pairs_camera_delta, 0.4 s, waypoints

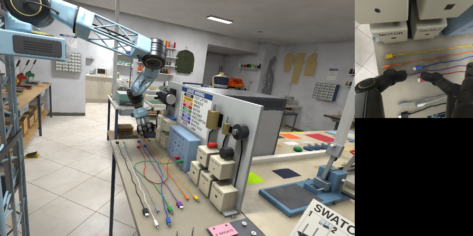R -229 92 1442, 24 95 21, 22 15 -96, 30, tips 0 -27 158, 30 124 157, 0 26 161, -30 124 157. Base. Camera 565, 11 -96 -24

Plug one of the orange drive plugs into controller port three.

position x=-22 y=+34 z=+101 rotation rx=+1.2 ry=-0.5 rz=+6.3 grip=-1 thumb thumb_x=+0 thumb_y=+0 thumb_z=+0 index index_x=+0 index_y=+0 index_z=+0 middle middle_x=+0 middle_y=+0 middle_z=+0 ring ring_x=+0 ring_y=+0 ring_z=+0 | base forward=+0 left=+0 turn_left=+0.0
